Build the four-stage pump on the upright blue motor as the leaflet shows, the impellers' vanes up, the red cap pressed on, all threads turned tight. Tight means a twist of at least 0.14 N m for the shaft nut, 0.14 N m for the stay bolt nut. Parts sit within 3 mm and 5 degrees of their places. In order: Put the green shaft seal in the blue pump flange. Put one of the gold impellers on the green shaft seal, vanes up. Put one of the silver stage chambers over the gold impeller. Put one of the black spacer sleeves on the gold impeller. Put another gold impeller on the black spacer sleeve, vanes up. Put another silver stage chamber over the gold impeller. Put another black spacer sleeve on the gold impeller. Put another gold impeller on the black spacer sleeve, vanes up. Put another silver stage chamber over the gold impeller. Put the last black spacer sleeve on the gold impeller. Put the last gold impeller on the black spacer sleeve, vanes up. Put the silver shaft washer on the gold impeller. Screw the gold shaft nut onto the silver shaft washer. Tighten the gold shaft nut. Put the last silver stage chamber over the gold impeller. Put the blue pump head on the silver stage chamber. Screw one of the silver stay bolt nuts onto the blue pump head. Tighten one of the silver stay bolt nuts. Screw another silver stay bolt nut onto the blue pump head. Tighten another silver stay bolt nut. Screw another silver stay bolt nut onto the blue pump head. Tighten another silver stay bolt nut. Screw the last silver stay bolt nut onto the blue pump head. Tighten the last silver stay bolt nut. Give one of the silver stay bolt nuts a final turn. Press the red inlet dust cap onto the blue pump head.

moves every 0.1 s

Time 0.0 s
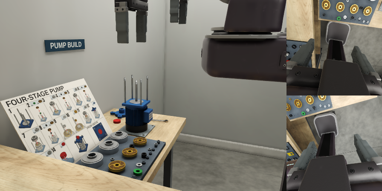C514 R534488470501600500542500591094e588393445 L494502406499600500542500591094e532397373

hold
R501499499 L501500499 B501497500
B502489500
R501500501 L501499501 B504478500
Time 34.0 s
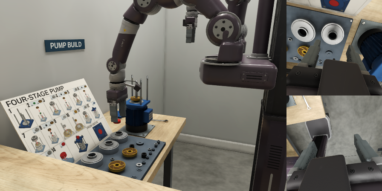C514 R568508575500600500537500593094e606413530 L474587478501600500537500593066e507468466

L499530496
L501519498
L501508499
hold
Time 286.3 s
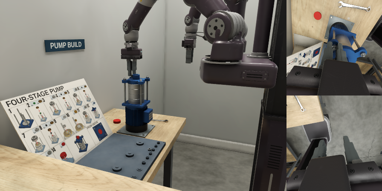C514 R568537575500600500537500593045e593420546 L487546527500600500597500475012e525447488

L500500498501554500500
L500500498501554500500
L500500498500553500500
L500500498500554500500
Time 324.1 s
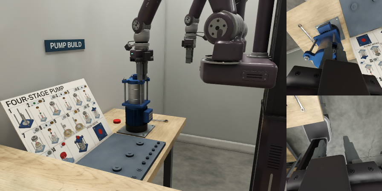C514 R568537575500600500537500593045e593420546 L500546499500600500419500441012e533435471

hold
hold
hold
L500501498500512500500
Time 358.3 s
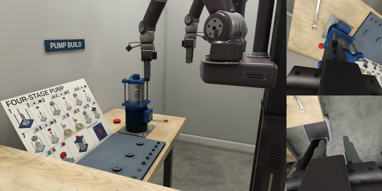C514 R568537575500600500537500593045e593420546 L506547520500600499493499400012e535439484

R482506493500495501500 L500498499
R468511488500491502500 L500491499
R457515484500488503500 L501483498
R451518481499487504500 L501475492500497500500
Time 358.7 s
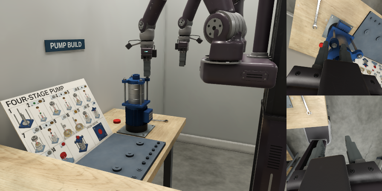C514 R555542571498600500525501597053e584423548 L506544520500600499492499400030e536437482

R449518480499486504500 L501472485500491500500
R448518480499485505500 L501480475500478500500
R448518479499486505500 L501492465500467500500
R448519480499486505500 L502499461500461500500
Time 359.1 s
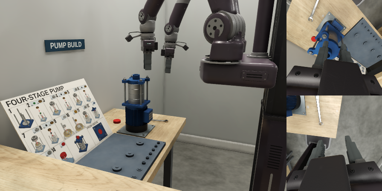C514 R533550562494600497505503600053e568431548 L506536510500600500521500402030e540430473

R447518480500486505500 L502500460499460500500
R447518481500486505500 L502500460499460500500
R448518481499486504500 L502500461499460500500
R448518481499485504500 L502500461499460500500
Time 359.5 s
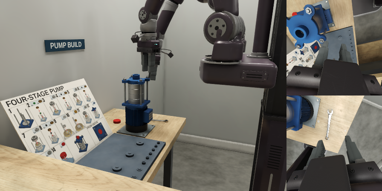C514 R511559554490599495484503599053e554442545 L507536494500600501572501431030e542426464

R448518480499485505500 L501500461499460500500
R448518480499486505500 L502500461499459500500
R448518481499486505500 L502501460499459499500
R450521481499486505500 L502500461499460499500
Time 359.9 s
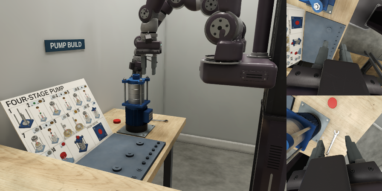C514 R489567546487599491463503593053e541457542 L507536477500600501599500484030e544424456

R452525482499486505500 L502500461499460500500
R457532485500486505500 L502500461498460500500
R465540488500486505500 L502500461499460500500
R474543491499487505500 L502500461499460500500
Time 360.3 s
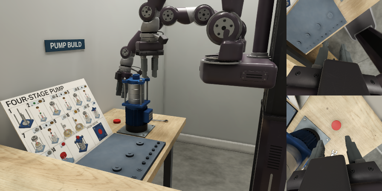C514 R471582539485598487444502583053e532478539 L508537461500600501591500541030e546422449

R482540493499489504500 L502500461499460499500
R491530496500492503500 L503500462499460499500
R497519499500495503500 L502500464498462500500
R499508501 L502500472498471500500
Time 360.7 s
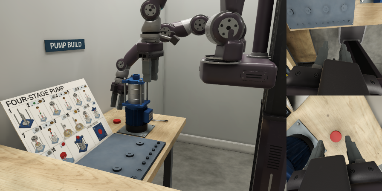C514 R466595537483597485434500575053e530495539 L508537445500600501554499584030e547422443

R500502501500499501500 L502500481499480500500
L501500490499490500500
L501499497499497500500
hold
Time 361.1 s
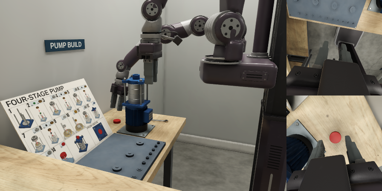C514 R466596537482597484434500575053e530496539 L508537439500600501537499593030e547422441

hold
R502499500
hold
hold
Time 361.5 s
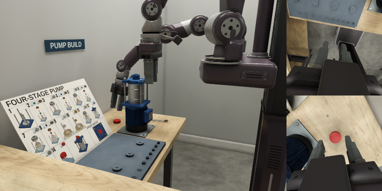C514 R466596537482597484434500575053e530496539 L508537439500600500537500593030e547422441

L502499501
hold
hold
hold
R500509500
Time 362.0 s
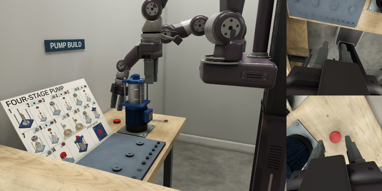C514 R466596537482597484434500575053e530496539 L509537440500600500537500593030e547422441

R500521499e499523500 Le500500500
R499532499
R499536499
R500530500
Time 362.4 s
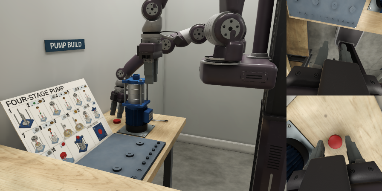C514 R466609536483597484433500575053e531511538 L509537440500600500537500593030e547422441

R501520500
R501509500
hold
hold
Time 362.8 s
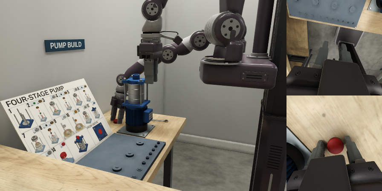C514 R466614536482597484434500575053e534520538 L509537440500600500537500593030e547422441

hold
hold
R501499501500500500483
hold
hold
